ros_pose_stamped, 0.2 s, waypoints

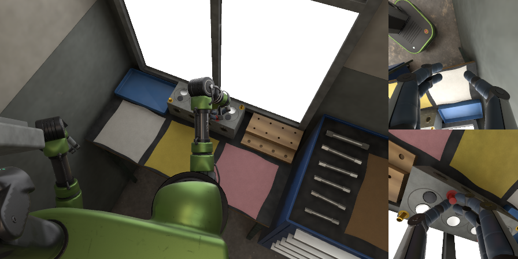R 580 -317 131, 2 6 -100, -9 99 6, 4, tips 0 -13 145, 12 12 147, -12 6 146. L 468 269 214, 0 0 -100, 76 64 0, 40, tips 0 29 146, 12 -28 147, -12 -28 147. Base. Camera -28 -263 1247, 44 4 -90, -6 -100 -7
right_pose: {position: {x: 0.5805, y: -0.3167, z: 0.1314}, orientation: {x: -0.044, y: 0.998, z: 0.031, w: 0.012}}
right_gripper: {position: 0.0043}
right_thumb: {thumb_x: 0.0000, thumb_y: -0.0125, thumb_z: 0.1453}
right_index: {index_x: 0.0115, index_y: 0.0119, index_z: 0.1473}
right_middle: {middle_x: -0.0115, middle_y: 0.0058, middle_z: 0.1457}
left_pose: {position: {x: 0.4684, y: 0.2686, z: 0.2139}, orientation: {x: 0.421, y: 0.907, z: 0.000, w: 0.000}}
left_gripper: {position: 0.0400}
left_thumb: {thumb_x: 0.0000, thumb_y: 0.0291, thumb_z: 0.1456}
left_index: {index_x: 0.0115, index_y: -0.0280, index_z: 0.1466}
left_middle: {middle_x: -0.0115, middle_y: -0.0280, middle_z: 0.1466}
base: {forward: 0.0000, left: 0.0000, turn_left: 0.000}

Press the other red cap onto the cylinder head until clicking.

right_pose: {position: {x: 0.5805, y: -0.3165, z: 0.1287}, orientation: {x: -0.045, y: 0.998, z: 0.031, w: 0.012}}
right_gripper: {position: 0.0000}
right_thumb: {thumb_x: 0.0000, thumb_y: -0.0097, thumb_z: 0.1443}
right_index: {index_x: 0.0115, index_y: 0.0060, index_z: 0.1453}
right_middle: {middle_x: -0.0115, middle_y: 0.0057, middle_z: 0.1454}
left_pose: {position: {x: 0.4685, y: 0.2687, z: 0.2138}, orientation: {x: 0.421, y: 0.907, z: 0.000, w: 0.000}}
left_gripper: {position: 0.0398}
left_thumb: {thumb_x: 0.0000, thumb_y: 0.0289, thumb_z: 0.1459}
left_index: {index_x: 0.0115, index_y: -0.0278, index_z: 0.1469}
left_middle: {middle_x: -0.0115, middle_y: -0.0278, middle_z: 0.1469}
base: {forward: -0.0001, left: -0.0002, turn_left: 0.000}
